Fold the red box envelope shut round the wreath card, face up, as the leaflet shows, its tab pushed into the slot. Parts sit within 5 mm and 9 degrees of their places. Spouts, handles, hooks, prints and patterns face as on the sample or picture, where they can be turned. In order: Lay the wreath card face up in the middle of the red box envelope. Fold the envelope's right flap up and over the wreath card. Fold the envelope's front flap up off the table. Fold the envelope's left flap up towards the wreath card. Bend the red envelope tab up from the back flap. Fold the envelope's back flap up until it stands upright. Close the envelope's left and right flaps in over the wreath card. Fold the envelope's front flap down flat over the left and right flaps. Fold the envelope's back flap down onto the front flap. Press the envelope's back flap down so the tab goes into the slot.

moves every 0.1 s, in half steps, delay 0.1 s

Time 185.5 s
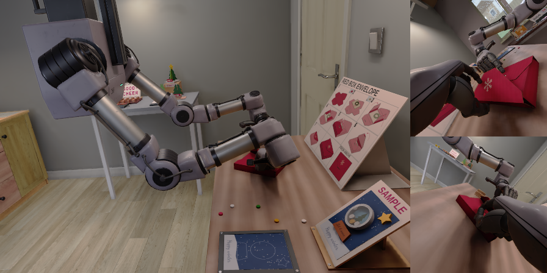C519 R537609458493594533504467594000t533578595i526610622m505540564r489538559l473537554e463578420 L551601489511582443495558582033t515486624i523420626m505457575r489460566l473462559e469569530

L494502487520500502500
Ri500499500 L497502487523500502500
Ri500498501 L498502491518500500500
L498502494513500500500
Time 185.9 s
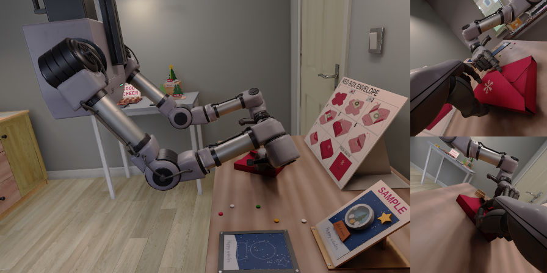C519 R537609458493594533504467594000t533578595i526610621m505540564r489538559l473537554e463578420 L551602487510588454494547588034t515487624i523420626m505457575r489460566l473462559e468569525

L499500498508500501500
hold
L500500500
Ri500498500
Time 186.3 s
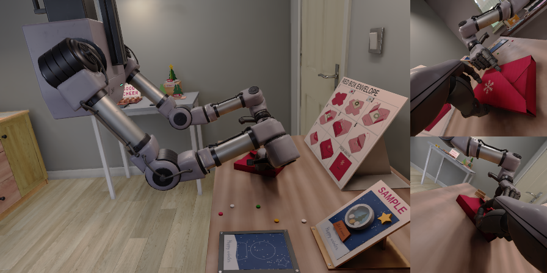C519 R537609458493594533504467594000t533578595i526610621m505540564r489538559l473537554e463578420 L551602487509590458494543590034t515487624i523420626m505457575r489460566l473462559e468569523

Li500501500
hold
L499502496504500499500
Ri500497501 L499502493507500499500
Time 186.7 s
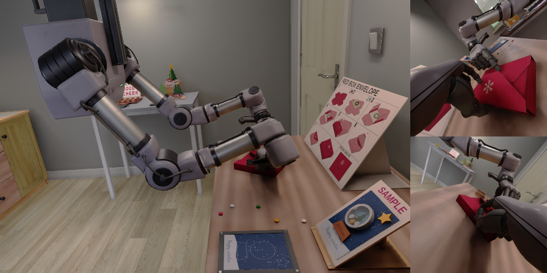C519 R537609458493594533504467594000t533578595i526610621m505540564r489538559l473537554e463578421 L551602487510590458494542590034t515487624i523420626m505457575r489460566l473462559e468569523

hold
L499500498
hold
Ri500497501
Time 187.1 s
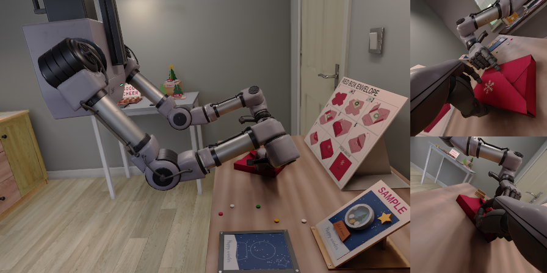C519 R537609458493594533504467594000t533578595i526610621m505540564r489538559l473537554e463578421 L551602486510592461494540592034t515487624i523421626m505457575r489460566l473462559e468569521

Lt501498500
Ri500497502
L499500498
L499500496
Ri500498501 L498500494
